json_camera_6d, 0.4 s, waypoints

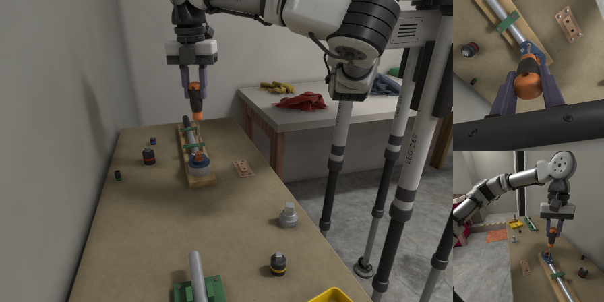R -76 -142 703, 4 89 46, 98 6 -19, 29. Camera 392, -4 -90 -44
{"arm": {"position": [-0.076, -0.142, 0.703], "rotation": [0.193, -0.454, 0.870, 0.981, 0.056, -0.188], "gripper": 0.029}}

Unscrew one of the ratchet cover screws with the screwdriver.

{"arm": {"position": [-0.077, -0.141, 0.704], "rotation": [-0.649, -0.330, 0.686, 0.761, -0.309, 0.571], "gripper": 0.020}}
